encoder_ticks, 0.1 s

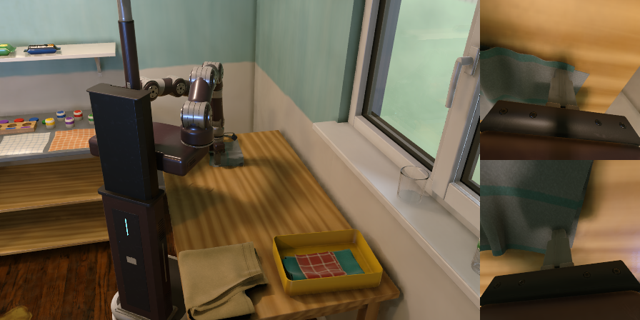R joints -13 50 35 86 1 8 -123, 412 -106 15, 1 0 -100, -70 -71 -1, 0. L joints -19 87 0 47 0 42 -35, 583 5 15, 6 -2 -100, 81 58 4, 0. Torso joints 749. Base. Camera -1283 -915 1074, 81 33 -49, 38 -92 1
1898,2620,2449,3024,2057,2141,648,0,1828,3039,2051,2579,2049,2527,1650,0,749,0,0,2048

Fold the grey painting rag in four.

1897,2622,2449,3023,2053,2141,653,0,1830,3042,2051,2577,2054,2525,1645,0,749,0,0,2048
